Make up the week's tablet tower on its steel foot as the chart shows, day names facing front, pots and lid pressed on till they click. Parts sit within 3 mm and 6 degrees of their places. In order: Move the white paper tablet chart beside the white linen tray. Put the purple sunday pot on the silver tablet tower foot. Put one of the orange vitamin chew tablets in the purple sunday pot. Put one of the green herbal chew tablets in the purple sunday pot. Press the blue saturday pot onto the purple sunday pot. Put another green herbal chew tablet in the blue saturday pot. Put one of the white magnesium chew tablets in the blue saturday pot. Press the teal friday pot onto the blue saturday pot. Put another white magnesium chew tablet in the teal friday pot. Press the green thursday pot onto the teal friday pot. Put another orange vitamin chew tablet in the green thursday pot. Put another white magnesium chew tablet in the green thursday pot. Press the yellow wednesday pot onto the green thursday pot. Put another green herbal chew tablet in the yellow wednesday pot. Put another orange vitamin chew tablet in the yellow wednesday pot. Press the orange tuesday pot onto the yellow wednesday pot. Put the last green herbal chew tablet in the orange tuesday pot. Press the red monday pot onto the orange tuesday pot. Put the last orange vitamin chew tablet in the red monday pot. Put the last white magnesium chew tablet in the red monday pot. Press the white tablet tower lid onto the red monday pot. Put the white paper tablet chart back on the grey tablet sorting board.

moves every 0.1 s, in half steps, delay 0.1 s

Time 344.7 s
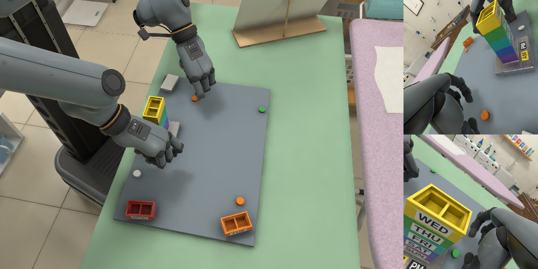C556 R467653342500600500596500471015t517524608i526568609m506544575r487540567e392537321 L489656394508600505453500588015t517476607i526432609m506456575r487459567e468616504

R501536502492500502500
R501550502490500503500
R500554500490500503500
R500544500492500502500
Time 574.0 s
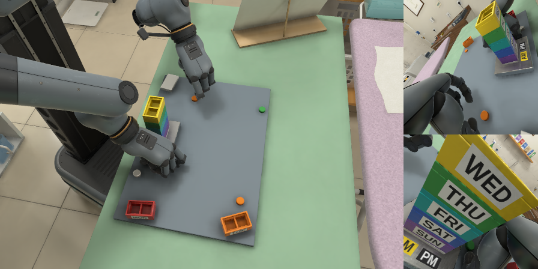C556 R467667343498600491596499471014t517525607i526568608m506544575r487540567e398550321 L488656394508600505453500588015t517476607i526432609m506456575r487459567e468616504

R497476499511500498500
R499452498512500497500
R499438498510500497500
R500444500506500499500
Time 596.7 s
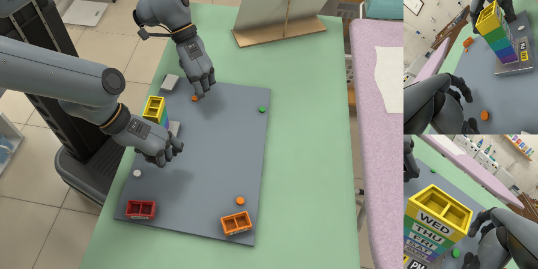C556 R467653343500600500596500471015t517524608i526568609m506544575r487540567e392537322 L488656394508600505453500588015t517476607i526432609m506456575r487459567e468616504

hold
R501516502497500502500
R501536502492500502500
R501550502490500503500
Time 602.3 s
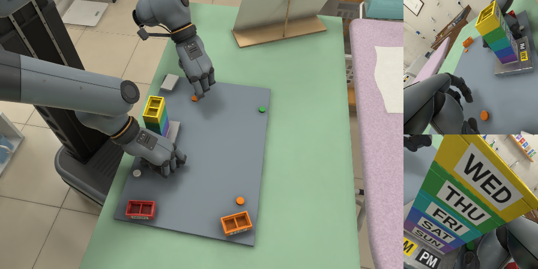C556 R467666343497600492596500471014t517525607i526568608m506544575r487540567e400549322 L488656394508600505453500588015t517476607i526432609m506456575r487459567e468616504

R498452497511500496500
R499438498511500496500
R500446500
R501462502e495466508
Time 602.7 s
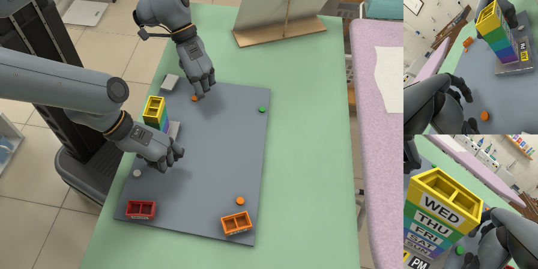C556 R467656342500600500596500471015t517524608i526568609m506544575r487540567e393542321 L488656394508600505453500588015t517476607i526432609m506456575r487459567e468616504

R500482500
hold
hold
hold
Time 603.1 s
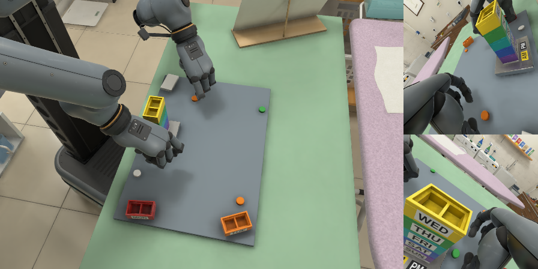C556 R467653342500600500596500471015t517524608i526568609m506544575r487540567e392537321 L489656394508600505453500588015t517476607i526432609m506456575r487459567e468616504

R499516503496500500500
R501534502492500502500
R501548502490500503500
R501552502490500503500
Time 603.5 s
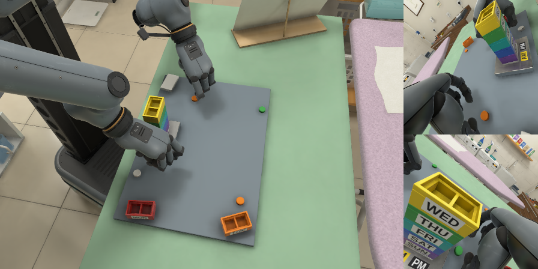C556 R467658343499600496596500471015t517524608i526568609m506544575r487540567e394540321 L488656394508600505453500588015t517476607i526432609m506456575r487459567e468616504

R498544501492500502500
R498530501494500501500
R500518500
R500512500
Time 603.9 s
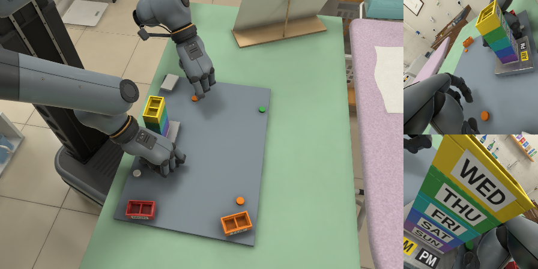C556 R467666343497600491596500471015t517524608i526568609m506544575r487540567e399547322 L488656394508600505453500588015t517476607i526432609m506456575r487459567e468616504

R498510501
hold
hold
R498492501506500499500
R497476499511500498500
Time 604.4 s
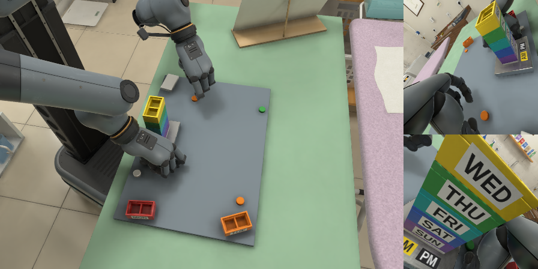C556 R467666343498600491596500471014t517525607i526568608m506544575r487540567e400548322 L488656394508600505453500588015t517476607i526432609m506456575r487459567e468616504

R500452496511500496500
R499438498511500496500
R498444501
R499462503
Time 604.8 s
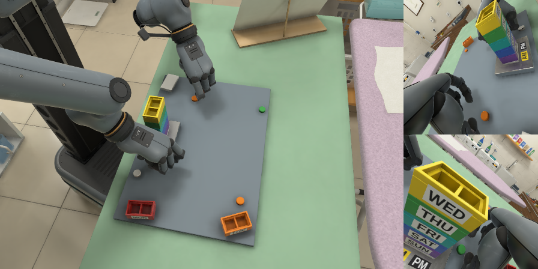C556 R467658342500600499596500471015t517524608i526568609m506544575r487540567e393542321 L488656394508600505453500588015t517476607i526432609m506456575r487459567e468616504

R501482502
R502496499
hold
hold
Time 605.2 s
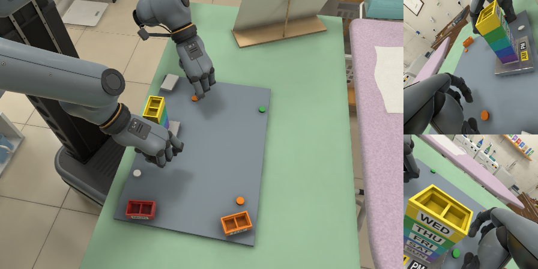C556 R467653343500600500596500471015t517524608i526568609m506544575r487540567e392538321 L489656394508600505453500588015t517476607i526432609m506456575r487459567e468616504

R500516500497500502500e516506504
R501534502492500502500e525520504
R501550502490500503500
R501554502490500503500
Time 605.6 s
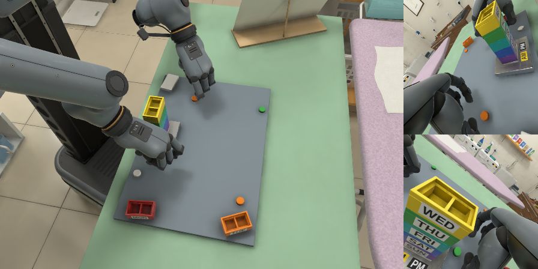C556 R467656343499600497596500471015t517524608i526568609m506544575r487540567e395540322 L488656394508600505453500588015t517476607i526432609m506456575r487459567e468616504

R500544500492500502500
R498530501494500501500
R500518500
R500512500
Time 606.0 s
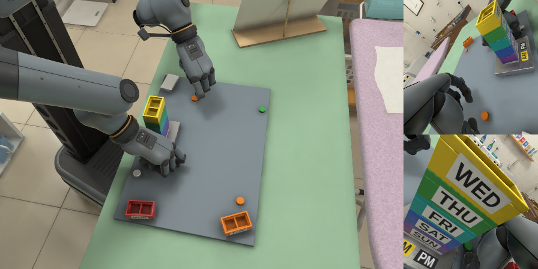C556 R467666342497600491596501471015t517524608i526568609m506544575r487540567e400547322 L488656394508600505453500588015t517476607i526432609m506456575r487459567e468616504

R498510501
hold
hold
R497494499506500499500
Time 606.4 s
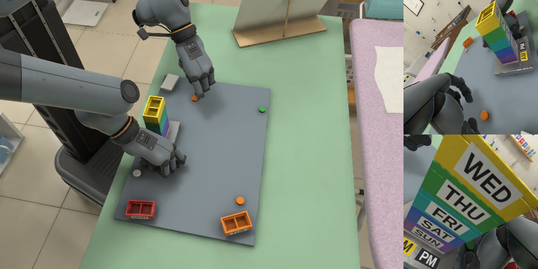C556 R467666342497600491596500471014t517525607i526568608m506544575r487540567e400548322 L488656394508600505453500588015t517476607i526432609m506456575r487459567e468616504

R499476498512500497500
R501452497512500497500
R499438498510500497500
R498444501506500499500
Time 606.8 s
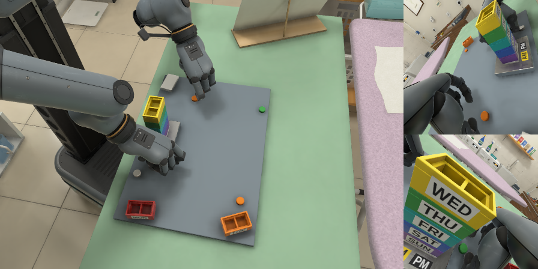C556 R467660342499600498596500471015t517524608i526568609m506544575r487540567e396544321 L488656394508600505453500588015t517476607i526432609m506456575r487459567e468616504

R498462501
R502482499
hold
hold
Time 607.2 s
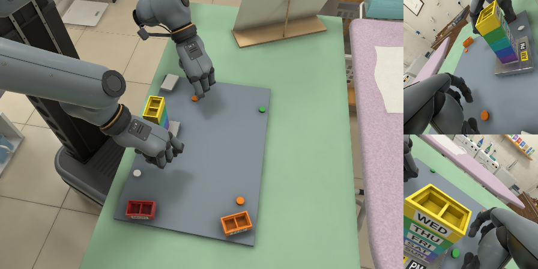C556 R467653342499600500596501471015t517524608i526568609m506544575r487540567e392537321 L488656394508600505453500588015t517476607i526432609m506456575r487459567e468616504

hold
R499516503496500500500
R499534503491500501500e522524501
R499548503489500502500
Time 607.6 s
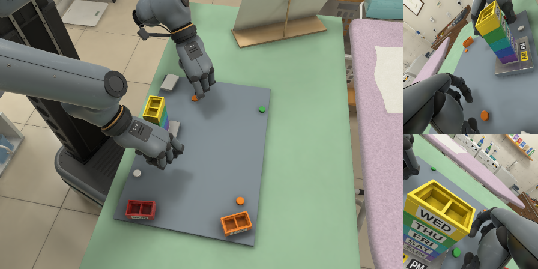C556 R467655343499600498596500471015t517524608i526568609m506544575r487540567e393539321 L488656394508600505453500588015t517476607i526432609m506456575r487459567e468616504

R502552503490500503500
R501544502494500501500
R498530501496500500500
R498518501
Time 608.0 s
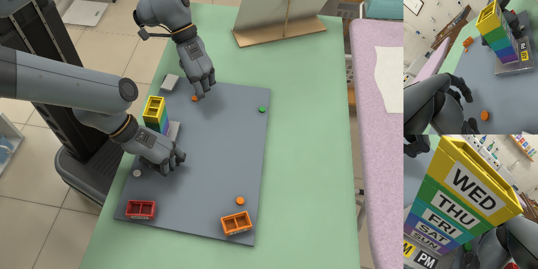C556 R467665343497600492596500471015t517524608i526568609m506544575r487540567e399546322 L489656394508600505453500588015t517476607i526432609m506456575r487459567e468616504

R500512500
R500510500
hold
hold
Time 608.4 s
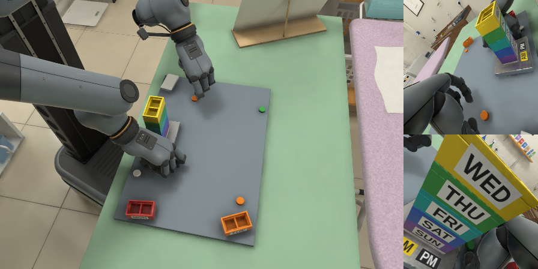C556 R467666343498600491596499471014t517525607i526568608m506544575r487540567e400548322 L488656395509600505453500588015t517476607i526432609m506456575r487459567e468616504

R497494499504500500500
R497476499509500499500
R499450498511500498500
R500436500510500497500
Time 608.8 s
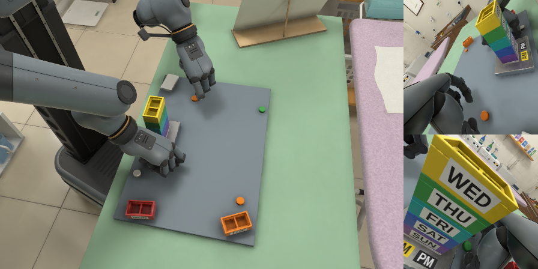C556 R467663343498600496596500471015t517524608i526568609m506544575r487540567e398546321 L489656394508600505453500588015t517476607i526432609m506456575r487459567e468616504

R500446500506500499500
R500464500
R500482500
hold
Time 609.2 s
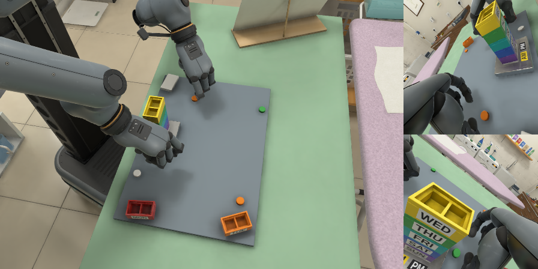C556 R467653343499600499596500471015t517524608i526568609m506544575r487540567e393538321 L488656394508600505453500588015t517476607i526432609m506456575r487459567e468616504

R500500500
hold
R501502502
R501516502497500499500
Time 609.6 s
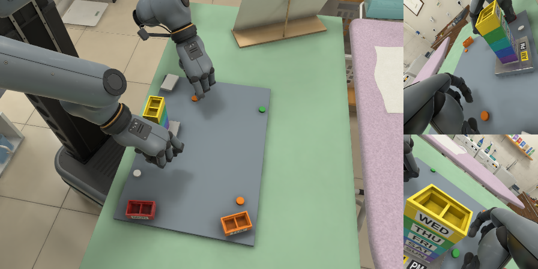C556 R467653343499600499596501471015t517524608i526568609m506544575r487540567e393537322 L488656394508600505453500588015t517476607i526432609m506456575r487459567e468616504

R501534502494500501500
R500548500490500503500e530532503
R500554500489500502500e530538503
R501544502491500501500
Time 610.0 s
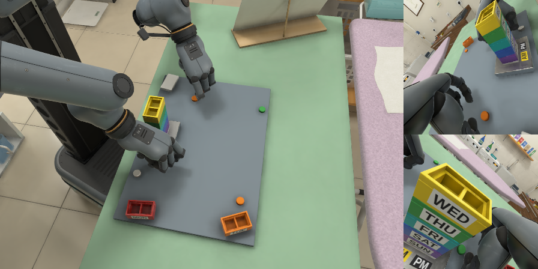C556 R467661343498600494596501471015t517524608i526568609m506544575r487540567e397542322 L488656394508600505453500588015t517476607i526432609m506456575r487459567e468616504

R501530502
R500518500
R498512501
R498510501
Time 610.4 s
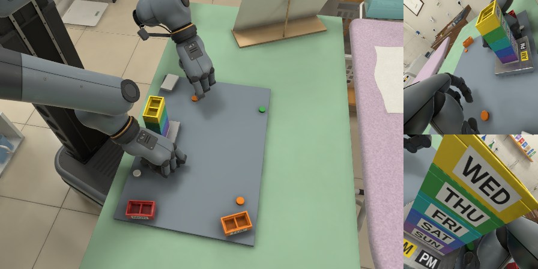C556 R467666343498600492596500471015t517525608i526568609m506544575r487540567e400548322 L488656394508600505453500588015t517476607i526432609m506456575r487459567e468616504

hold
hold
R497492499504500500500
R497474499509500499500
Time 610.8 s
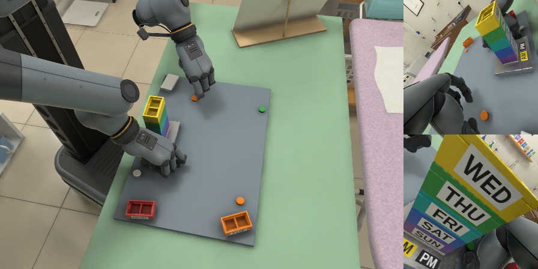C556 R467666343498600492596499471014t517525607i526568609m506544575r487540567e400548322 L488656394508600505453500588015t517476607i526432609m506456575r487459567e468616504

R499452498511498498500
R500438500511498498500
R500444500506500499500
R500462500
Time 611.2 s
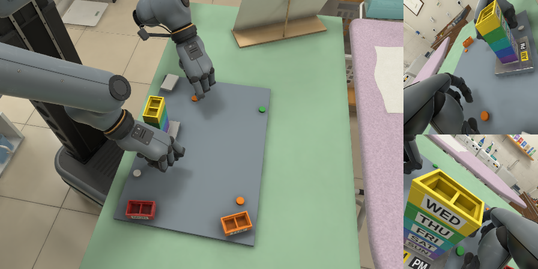C556 R467656343499600499596500471015t517524608i526568609m506544575r487540567e395541321 L488656394508600505453500588015t517476607i526432609m506456575r487459567e468616504

R500484500
R502496499
hold
hold
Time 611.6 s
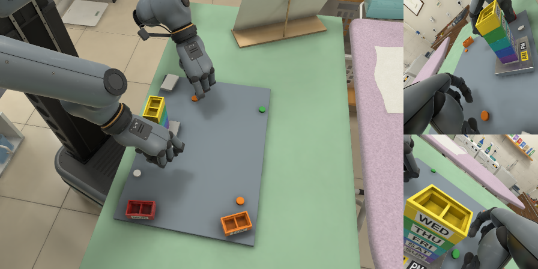C556 R467653343499600499596501471015t517524608i526568609m506544575r487540567e393537322 L488656394508600505453500588015t517476607i526432609m506456575r487459567e468616504

R498516501497500502500
R498534501492500502500
R500550500489500502500
R500554500491500501500e530540503
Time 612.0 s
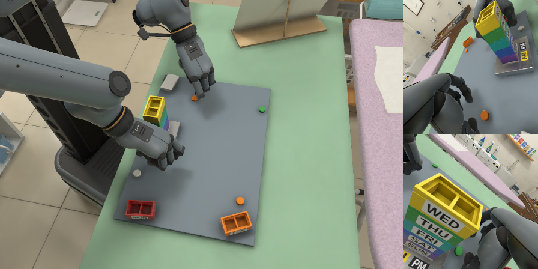C556 R467658343498600496596501471015t517524608i526568609m506544575r487540567e395540322 L488656394508600505453500588015t517476607i526432609m506456575r487459567e468616504

R501544502494500501500e526530505
R498530501494500501500
R498518501
R498514501
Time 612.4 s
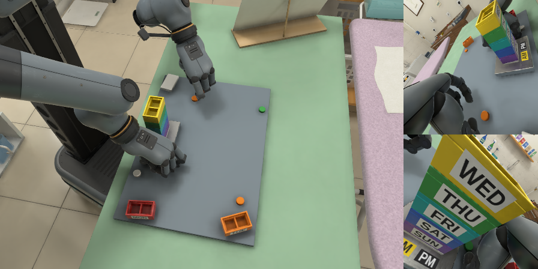C556 R467666343497600491596500471015t517524608i526568609m506544575r487540567e400547322 L488656394508600505453500588015t517476607i526432609m506456575r487459567e468616504

hold
hold
hold
R499494498507500500500
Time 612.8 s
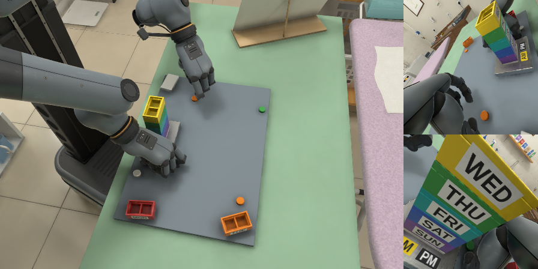C556 R467666343498600491596499471014t517525607i526568608m506544575r487540567e401548322 L488656394508600505453500588015t517476607i526432609m506456575r487459567e468616504

R499476498511500498500
R501450497512500497500
R497438499512500497500
R500444500
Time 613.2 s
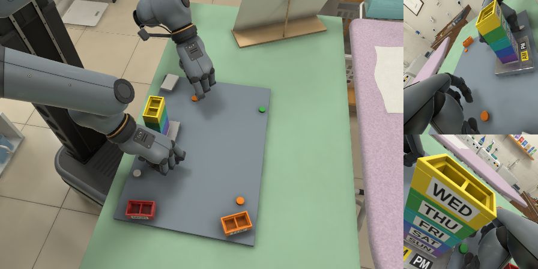C556 R467660342499600498596501471015t517524608i526568609m506544575r487540567e397543322 L489656394508600505453500588015t517476607i526432609m506456575r487459567e468616504

R500462500
R502482499e490490499
hold
hold
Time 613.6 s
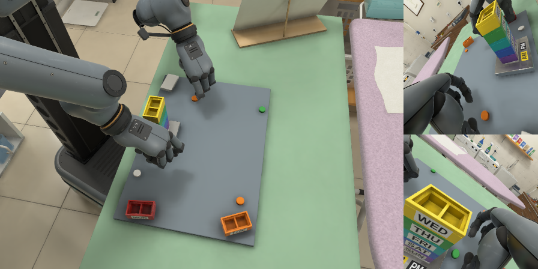C556 R467653342499600500596501471015t517524608i526568609m506544575r487540567e393537322 L489656394508600505453500588015t517476607i526432609m506456575r487459567e468616504

R498500501
R498502501
R499516503496500500500
R499534503491500501500
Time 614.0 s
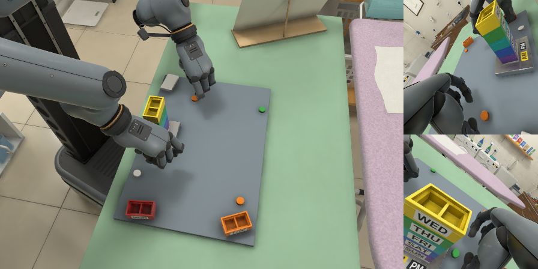C556 R467653342499600500596501471015t517524608i526568609m506544575r487540567e392537321 L488656394508600505453500588015t517476607i526432609m506456575r487459567e468616504

R501548502489500502500
R501554502489500502500
R498544501492500502500
R499528503496500500500
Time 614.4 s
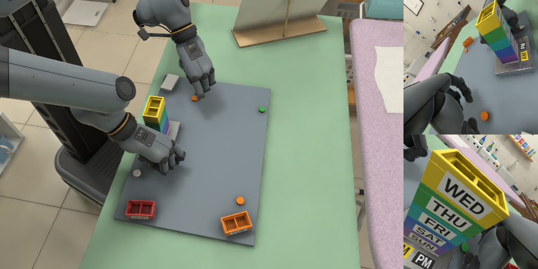C556 R467664343498600493596500471015t517524608i526568609m506544575r487540567e397545321 L488656394508600505453500588015t517476607i526432609m506456575r487459567e468616504

R500518500
R498514501
R497510499
hold
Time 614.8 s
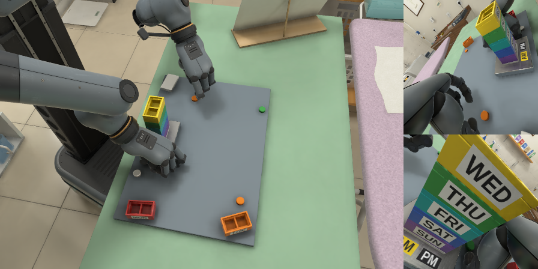C556 R467666343498600491596499471014t517525607i526568609m506544575r487540567e399549321 L488656395508600505453500588015t517476607i526432609m506456575r487459567e468616504

hold
R499494498504500500500
R499476498509500499500
R501450497511500498500
R499436498511500498500
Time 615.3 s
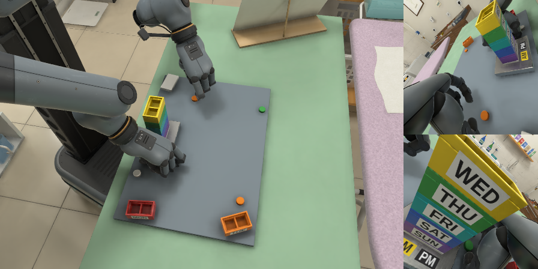C556 R467664343498600494596500471015t517525608i526568609m506544575r487540567e397547321 L488656394508600505453500588015t517476607i526432609m506456575r487459567e468616504

R498446501
R499464503e491468505
R500482500e499480505
Re499492503
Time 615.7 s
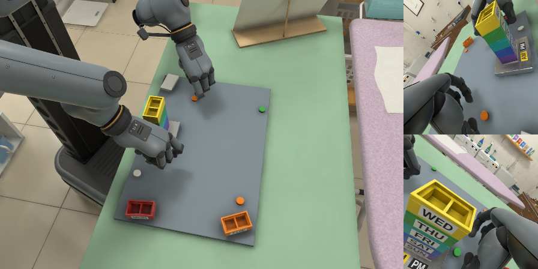C556 R467654343499600499596500471015t517524608i526568609m506544575r487540567e393538321 L488656394508600505453500588015t517476607i526432609m506456575r487459567e468616504

R500500500502500499500
hold
hold
R500518500497500502500
